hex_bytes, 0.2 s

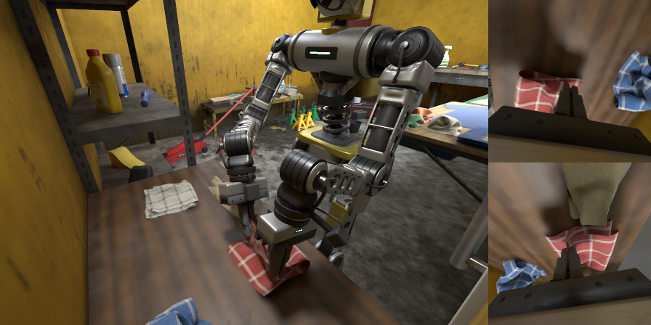R 3 401 418, 10 89 -44, 85 15 51, 3. L 56 394 308, -18 98 -11, -82 -21 -53, 4. Base. Camera 1269, -1 46 89, 100 2 0

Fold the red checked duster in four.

82E7D386D75B81E82BF7F80382F88B86C805805F49800800800
